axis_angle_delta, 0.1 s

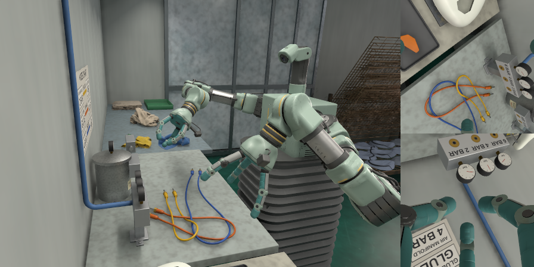R 574 23 287, 65 50 -56, 12 67 74, 30, tips 0 -23 146, 20 11 147, -20 11 147. L 475 414 282, 56 -10 -82, 83 9 55, 142, tips 0 82 147, 71 -41 147, -71 -41 147. Base. Camera 728 982 608, -28 -92 -29, -96 28 3

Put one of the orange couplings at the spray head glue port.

right position: -1.4 -1.0 -3.7; rotation: -0.39 0.79 -0.47 12.7; gripper: 3.1; thumb: 0.0 0.0 0.0; index: 0.0 0.0 0.0; middle: 0.0 0.0 0.0
left position: 0.7 -0.9 -0.4; rotation: -0.32 0.34 0.89 6.8
base: 0.0 0.0 0.0
